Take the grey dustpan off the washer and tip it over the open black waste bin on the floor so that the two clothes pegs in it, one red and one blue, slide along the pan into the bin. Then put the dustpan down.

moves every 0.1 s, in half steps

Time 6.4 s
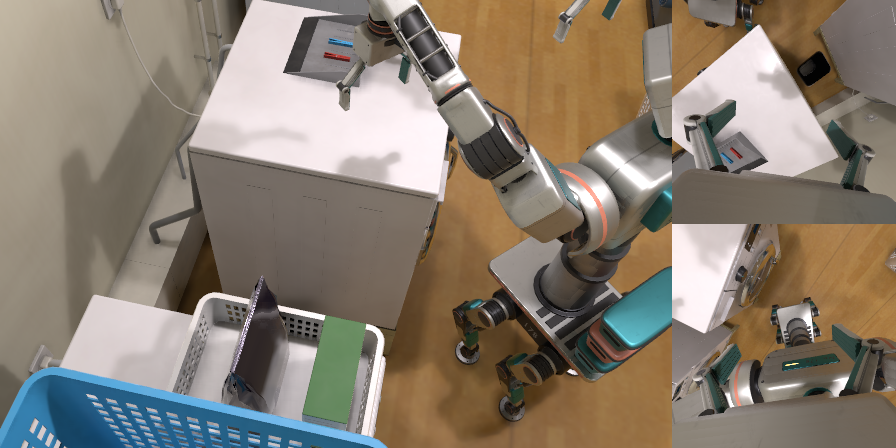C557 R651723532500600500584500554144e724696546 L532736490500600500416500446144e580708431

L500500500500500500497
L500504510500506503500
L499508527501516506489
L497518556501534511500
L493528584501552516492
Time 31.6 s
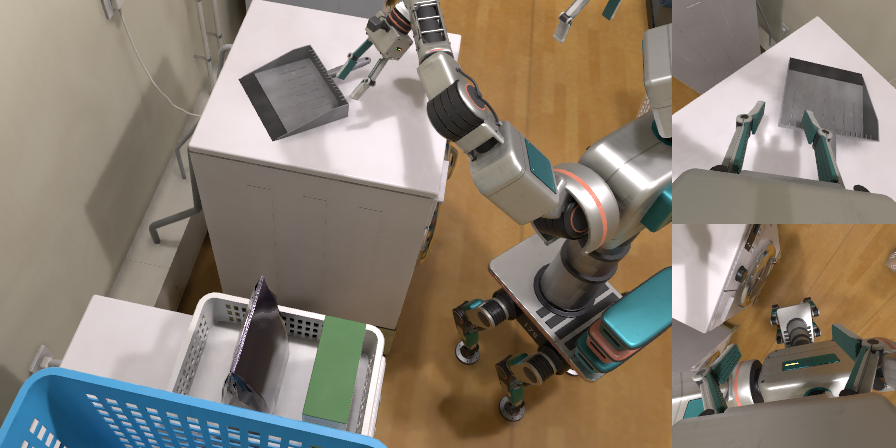C557 R651723532500600500584500554144e724696546 L522769532444579474458500591065e571721465

L500500500
hold
hold
hold
hold
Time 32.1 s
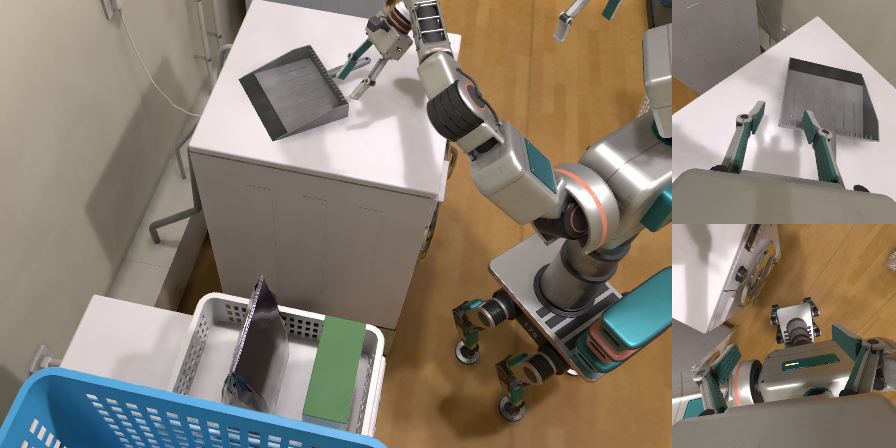C557 R651723532500600500584500554144e724696546 L522769532444579474458500591065e571721465

done
